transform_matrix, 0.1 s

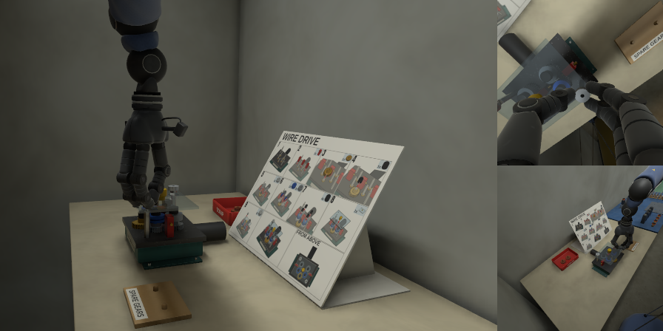R 523 -198 136, 0 0 -100, -73 -69 0, 14, tips 0 -18 176, 15 18 178, -15 18 178. Camera 341 -1029 323, 44 89 -14, 90 -44 3
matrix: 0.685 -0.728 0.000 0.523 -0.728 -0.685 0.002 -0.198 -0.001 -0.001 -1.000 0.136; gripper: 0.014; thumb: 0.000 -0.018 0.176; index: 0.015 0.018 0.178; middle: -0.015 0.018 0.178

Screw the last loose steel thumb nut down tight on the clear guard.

matrix: 0.322 -0.947 0.003 0.524 -0.947 -0.322 -0.005 -0.199 0.006 -0.001 -1.000 0.135; gripper: 0.000; thumb: 0.000 -0.006 0.172; index: 0.015 0.010 0.175; middle: -0.015 0.010 0.175
